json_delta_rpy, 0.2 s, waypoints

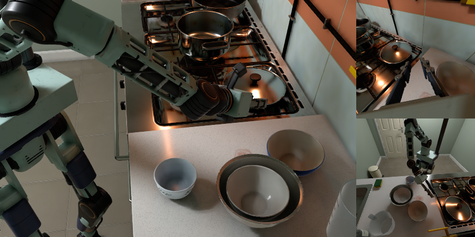R 567 399 1050, 10 84 -53, 98 0 20, 32. Camera 868 -337 1705, -44 58 -68, 79 61 0

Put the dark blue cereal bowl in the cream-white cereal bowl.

{"arm": {"position": {"x": 4.4, "y": 0.8, "z": 0.0}, "rotation": {"roll": 0.4, "pitch": 0.3, "yaw": -2.2}}}
